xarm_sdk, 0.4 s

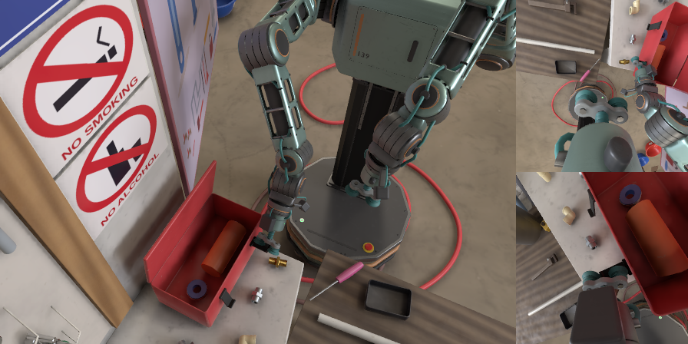R 673 -101 94, 66 0 -75, -22 -96 -19, 40. L 583 83 342, 12 -12 -99, -4 -99 12, 40. Camera 1156 114 1164, -52 -26 -81, -44 90 0
right.set_servo_cartesian([673.1, -100.5, 93.5, -165.6, -39.3, -22.4])
right.set_gripper_position(850)
left.set_servo_cartesian([583.3, 82.6, 342.0, 173.1, -7.0, -1.6])
left.set_gripper_position(850)

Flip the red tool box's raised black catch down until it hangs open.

right.set_servo_cartesian([671.3, -99.5, 70.6, -165.6, -39.2, -22.3])
left.set_servo_cartesian([583.7, 83.3, 341.8, 173.1, -7.0, -1.6])
